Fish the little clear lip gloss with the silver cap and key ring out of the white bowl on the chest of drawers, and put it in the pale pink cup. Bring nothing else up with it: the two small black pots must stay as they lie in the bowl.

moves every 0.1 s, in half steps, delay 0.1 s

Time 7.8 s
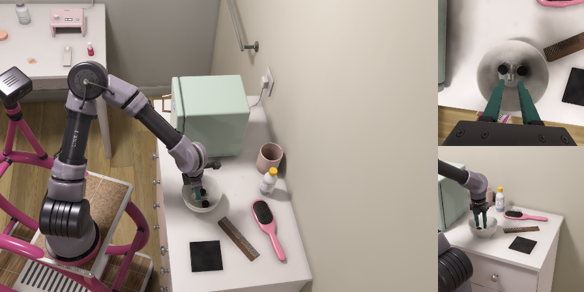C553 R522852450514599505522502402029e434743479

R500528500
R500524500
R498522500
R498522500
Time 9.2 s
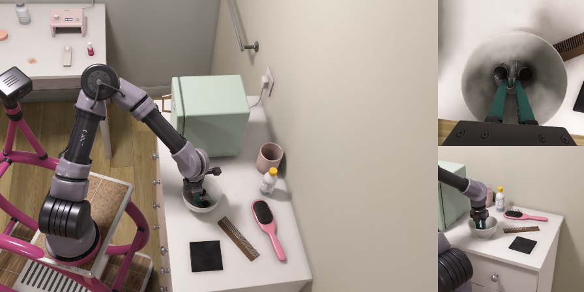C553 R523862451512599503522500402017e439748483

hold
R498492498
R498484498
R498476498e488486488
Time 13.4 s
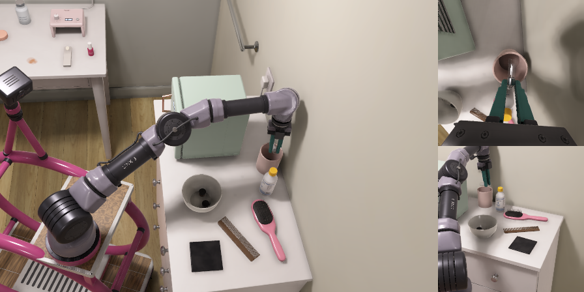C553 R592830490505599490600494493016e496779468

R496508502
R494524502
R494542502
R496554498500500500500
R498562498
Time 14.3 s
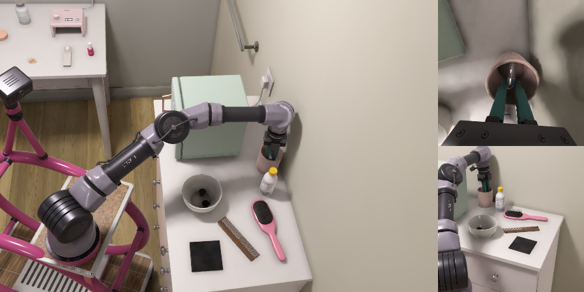C553 R592850490504599490600495493016e494785474

R496534500e500508504
R498522500
R498516498
R498508500
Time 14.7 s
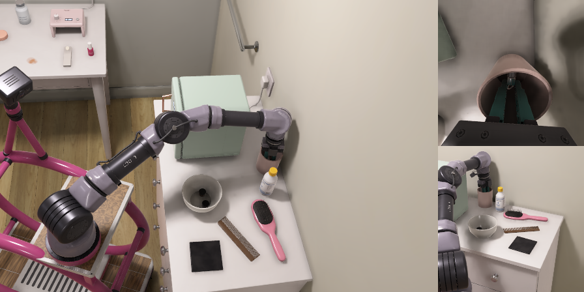C553 R592858490504599490600495493016e494787475

hold
R498496498
hold
R496496500500500500510
R498498500498500500507
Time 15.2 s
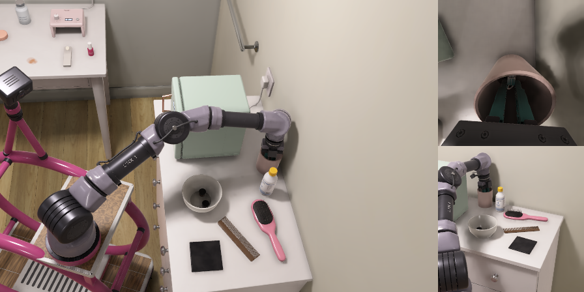C553 R591858490504599490600495493016e494787475

hold
R498498498500500500500
R496494498
R496484498
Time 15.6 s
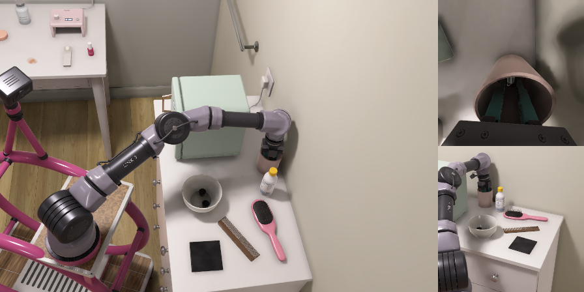C553 R591859490504599489600495493023e494787475

R498472498
R498452498
R498436498
R498416498
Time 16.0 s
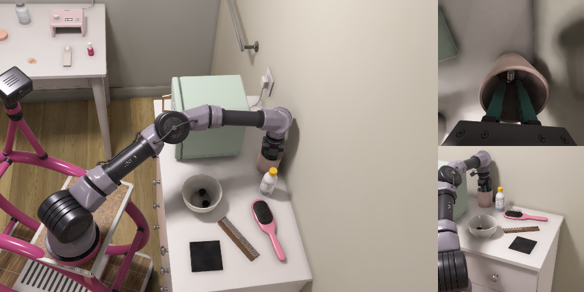C553 R591852490504599489600495493023e494784474

R496406498500500498512
R482398492
R466404485500500500536e466436493
R446416475e444420503
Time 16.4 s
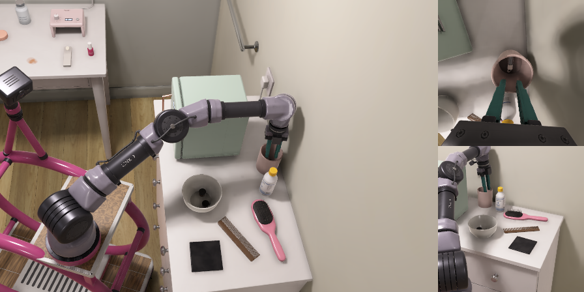C553 R590833489505599489600494493023e491775471

R434432469500500500540e428416511
R434444469500500500534
R446456473500500500517
R460468481
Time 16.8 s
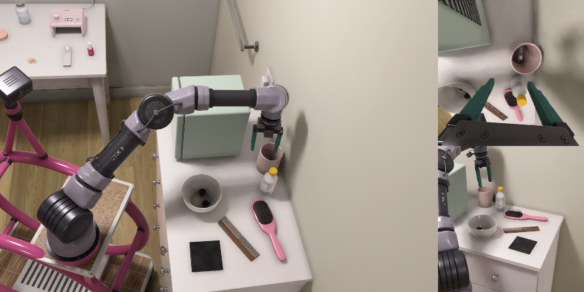C553 R578820483505599490600494493080e478760473

R474478488
R488488492
hold
hold
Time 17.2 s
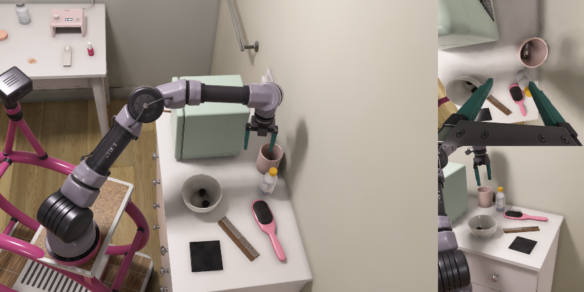C553 R574817481505599490600494493080e474757473

hold
hold
hold
hold
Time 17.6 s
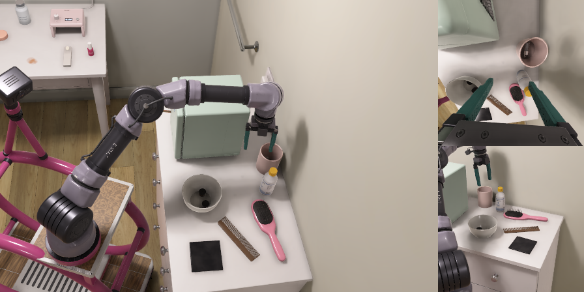C553 R574817481505599490600494493080e474757473

hold
hold
hold
hold
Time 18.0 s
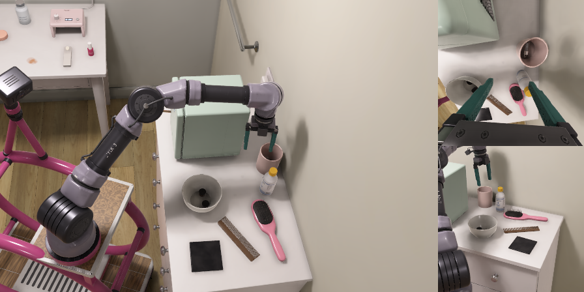C553 R574817481505599490600494493080e474757473

done
